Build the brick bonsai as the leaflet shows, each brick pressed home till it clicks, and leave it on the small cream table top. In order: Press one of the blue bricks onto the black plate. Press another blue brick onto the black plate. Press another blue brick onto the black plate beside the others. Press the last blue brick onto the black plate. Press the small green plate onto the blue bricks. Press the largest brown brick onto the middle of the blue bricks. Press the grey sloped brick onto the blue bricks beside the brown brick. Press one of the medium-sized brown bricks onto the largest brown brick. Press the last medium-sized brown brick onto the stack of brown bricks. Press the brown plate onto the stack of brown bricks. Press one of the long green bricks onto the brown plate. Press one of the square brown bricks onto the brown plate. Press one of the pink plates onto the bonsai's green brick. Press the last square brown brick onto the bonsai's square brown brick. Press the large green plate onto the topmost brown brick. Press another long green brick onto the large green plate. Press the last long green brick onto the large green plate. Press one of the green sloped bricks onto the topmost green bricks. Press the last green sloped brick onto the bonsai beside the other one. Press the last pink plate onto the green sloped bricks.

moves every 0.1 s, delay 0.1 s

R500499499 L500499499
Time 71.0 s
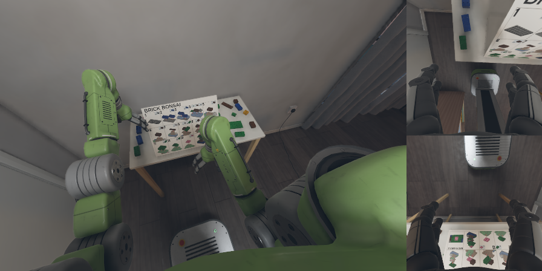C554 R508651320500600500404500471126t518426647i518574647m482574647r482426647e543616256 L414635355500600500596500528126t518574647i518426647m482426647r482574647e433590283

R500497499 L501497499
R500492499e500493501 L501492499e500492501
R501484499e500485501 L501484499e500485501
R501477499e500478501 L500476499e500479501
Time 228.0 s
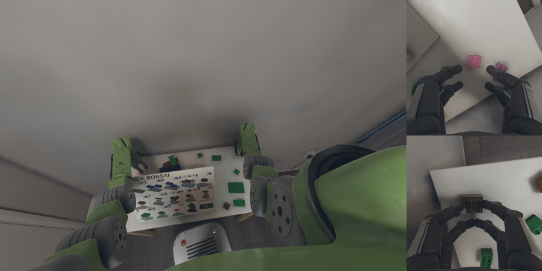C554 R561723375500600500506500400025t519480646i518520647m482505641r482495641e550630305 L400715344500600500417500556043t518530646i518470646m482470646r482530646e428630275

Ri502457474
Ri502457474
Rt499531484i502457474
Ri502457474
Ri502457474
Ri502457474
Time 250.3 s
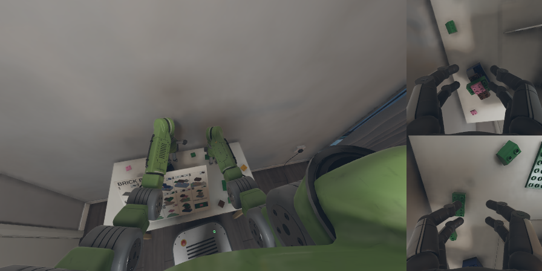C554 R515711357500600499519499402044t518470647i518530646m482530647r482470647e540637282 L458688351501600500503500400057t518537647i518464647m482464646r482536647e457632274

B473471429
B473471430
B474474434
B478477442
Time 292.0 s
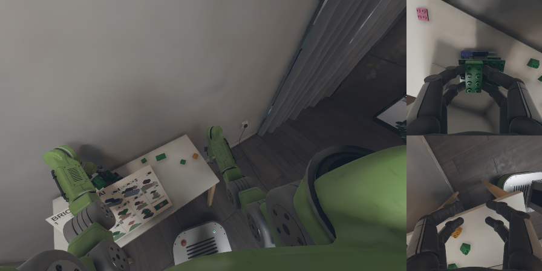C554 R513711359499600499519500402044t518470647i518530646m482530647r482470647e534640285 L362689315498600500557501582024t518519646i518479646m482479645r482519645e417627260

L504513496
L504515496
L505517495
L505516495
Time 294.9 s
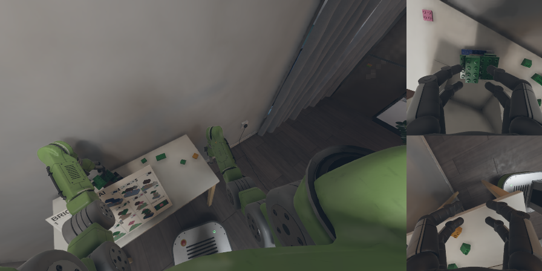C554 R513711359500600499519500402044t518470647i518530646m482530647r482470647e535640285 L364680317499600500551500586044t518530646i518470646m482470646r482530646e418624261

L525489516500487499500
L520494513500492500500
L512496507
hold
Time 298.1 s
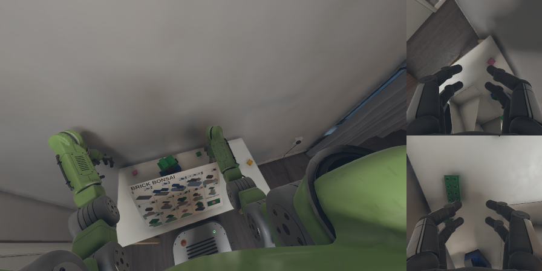C554 R514710360499600499519500402043t518471647i518529646m482529647r482471647e534639287 L375677324500600500538500593044t518530646i518470646m482470646r482530646e421624264

R513494527501502500500t500502500i500498500m500498500r500503499 L526529519500518500500t500499500i500501500m500501500r500499500
R512495525501502500500t500508498i500490498m500489497r500510497 L529536521501525500500t500489497i500515496m500515496r500485496
R510498518500502500500t500496501i500506502m500507502r500493502 L528541519501529501500t500504502i500493503m500493503r500508503
R507501511t500496501r500494502 L522544514501526501500i500494502m500494502r500506502
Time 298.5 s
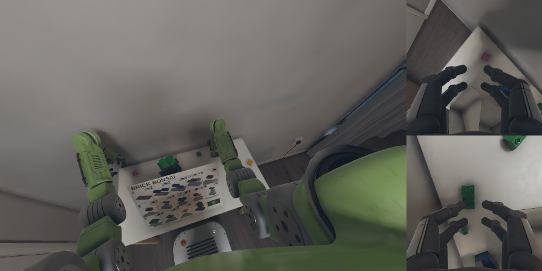C554 R519709370499600500517500401027t518478645i518521645m482520645r482481644e535635296 L386690332500600499563500578024t518522645i518481644m482481644r482519644e426628266

R505502507501501500500 L515544508501519500500
R502503502 L508537504501511500500
R501503500m500501500 L504529501501506500500
L502520500
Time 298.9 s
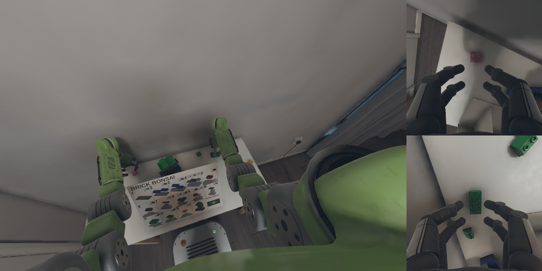C554 R520710373499600500516500401037t518473646i518526646m482527647r482474647e535634298 L391708336500600499580501561037t518527647i518473647m482473647r482527647e426629269

L501513499
R500499499 L500507499
L500504499
hold
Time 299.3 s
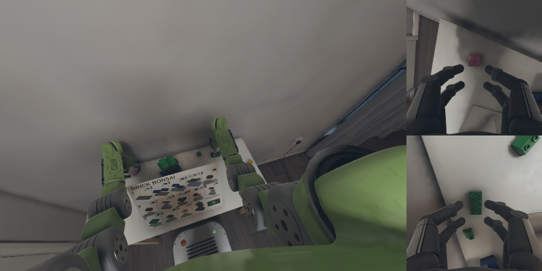C554 R520711373500600500516500401038t518473646i518527646m482527646r482474647e535634298 L391713336500600500580500560038t518527647i518473647m482473647r482527647e426630270

hold
hold
hold
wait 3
R500505498t500505500i500496500m500495500r500505500
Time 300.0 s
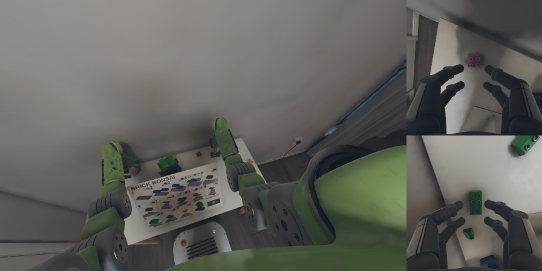C554 R520711373500600500516500401038t518473646i518527646m482527646r482474647e535634298 L391714336500600500580500560038t518527647i518473647m482473647r482527647e426630270

R500510497
R500514497i500496500r500505500
R501514498t500505500i500496500m500495500r500505500
R501513498500501500500i500496500m500495500r500505500
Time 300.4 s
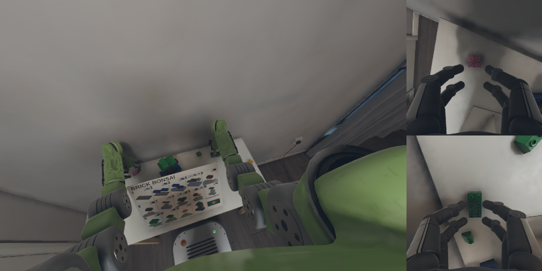C554 R520716372500600500516500401028t518478646i518522646m482522646r482479647e535635298 L391714336500600500580500560038t518527647i518473647m482473647r482527647e426630270

R501510499t500505500i500496500r500505500
R501507498t500505500i500496500m500495500r500505500
R500503499i500496500m500495500r500505500
R500501499t500504500i500496500m500495500r500505500
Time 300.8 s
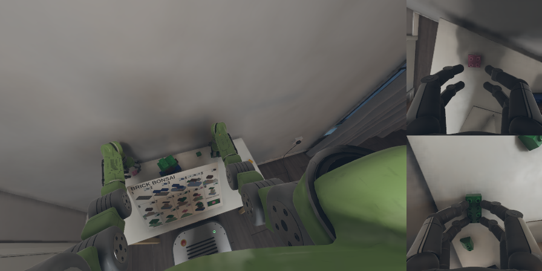C554 R520720372500600500515500401017t518484646i518518646m482516646r482485647e535634299 L391714336500600500580500560038t518527647i518473647m482473647r482527647e426630270

Rt500505500i500496500m500495500r500505500
Rt500499500i500499500m500495500
Rt500505498i500493498m500492497r500509497
Ri500492497m500491496r500509496 L500499499
Rt500507498i500491497m500490496r500510496
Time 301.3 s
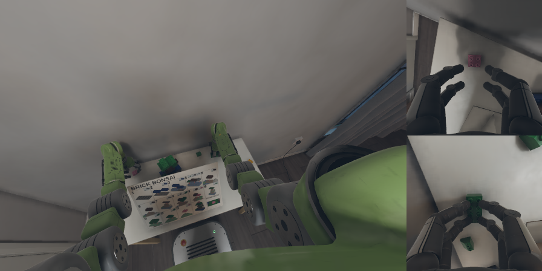C554 R520720372500600500515500401012t518487646i518515646m482514647r482487647e535634299 L391714336500600500580500560038t518527647i518473647m482473647r482527647e426630270

Rt500506498i500491497m500489496r500512495
Ri500490496m500488495r500513495
Rt500506497i500488495m500486494r500514494
Rt500507497i500487495m500485494r500516493
R500499499t500508496i500486494m500484493r500517492
R499492498t500509496i500484493m500482492r500518491
R497483498500501500500t500510496i500483493m500481491r500519491
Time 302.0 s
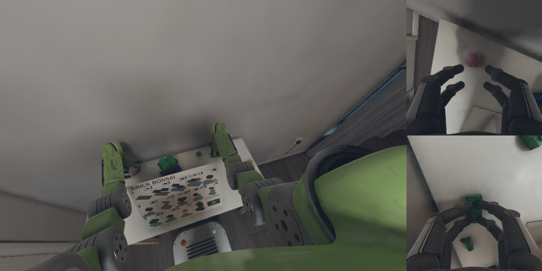C554 R520719372500600500515500401010t518489645i518514646m482514647r482487647e535635299 L391713336500600500580500560038t518527647i518473647m482473647r482527647e426630270

R489470496500506500500t500511495i500482492m500480490r500520490
R480461491500510500500t500512495i500481491m500480490r500521490
R470456487500514500500t500513494i500479490m500478489r500522489
R463455484500516500500t500514494i500478490m500477489r500523489
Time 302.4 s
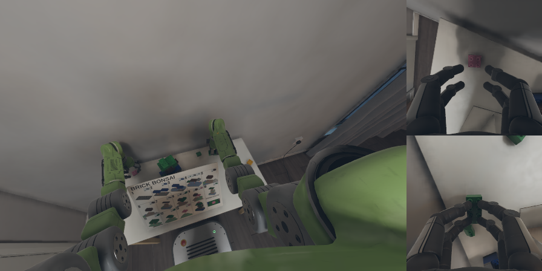C554 R514706370500600501505501400009t518489646i518514646m482513646r482488647e533635294 L391713336500600500580500560038t518527647i518473647m482473647r482527647e426630270

R458456483499517500500t500515493i500477489m500476488r500525487
R456458482499518500500i500476488m500475487r500526486
R454461482499519500500t500516491i500475487m500474486r500527485
R453464480499520500500t500517491i500474486m500473485r500528484
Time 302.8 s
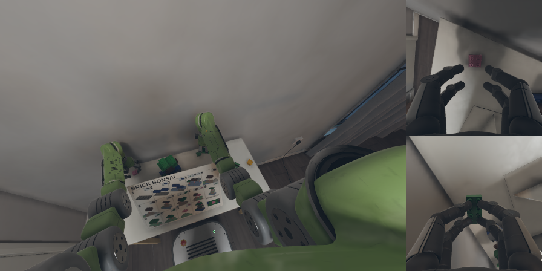C554 R496688363500600501479501402009t518489646i518514646m482513646r482488647e526633292 L391713336500600500580500560038t518527647i518473647m482473647r482527647e426630270

R450467479499520501500t500518491i500472486m500471485r500529484
R449472478500520501500i500471485m500470484r500530483
R448478478500521500500t500520490i500470484m500469483r500531482
R448486477499522500500t500520489i500469483m500468481r500533481
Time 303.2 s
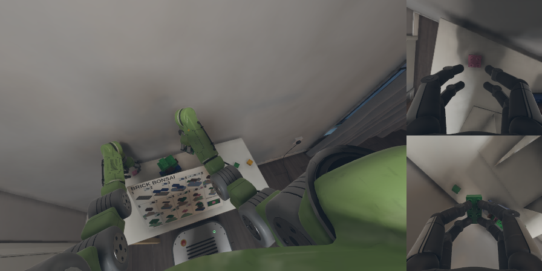C554 R475675354500600501451501413009t518489646i518514646m482513647r482488647e517629292 L391713336500600500580500560038t518527647i518473647m482473647r482527647e426630270

R453496480499520501500t500521488i500468481m500467480r500534479
R460505482500517501500
R471509487500514501500t500523487i500466480m500465478r500536478
R481510490500510501500i500465479m500464477r500537477
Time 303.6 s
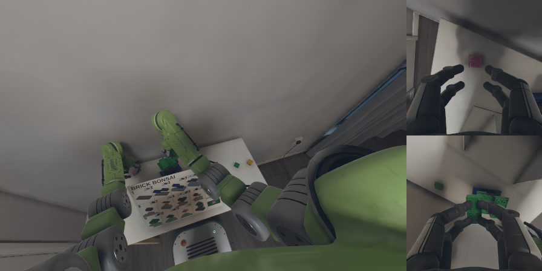C554 R456675346500600501429501429009t518489646i518514646m482513647r482488647e508628291 L391714336500600500580500560038t518527647i518473647m482473647r482527647e426630270

R490509494500506501500t500524486i500464478m500463476r500538476
R494507496500504501500t500525485i500463476m500462475r500538474
R497504498t500526485i500462476m500461474r500539474
R499503498t500526484i500461474m500460473r500540472
